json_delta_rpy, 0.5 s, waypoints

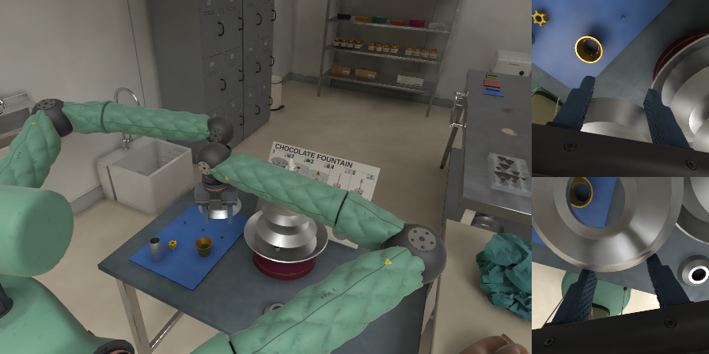R 586 -27 241, 8 4 -100, 50 -86 0, 54. L 704 41 240, -8 -5 -100, 51 -86 0, 54. Base. Camera -51 -490 885, 76 37 -54, 46 -89 3

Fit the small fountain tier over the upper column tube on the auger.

{"right": {"position": {"x": 25.0, "y": -68.4, "z": 111.8}, "rotation": {"roll": 0.3, "pitch": -0.3, "yaw": -0.1}}, "left": {"position": {"x": 18.5, "y": -73.0, "z": 112.8}, "rotation": {"roll": -0.4, "pitch": 0.3, "yaw": 0.0}}}
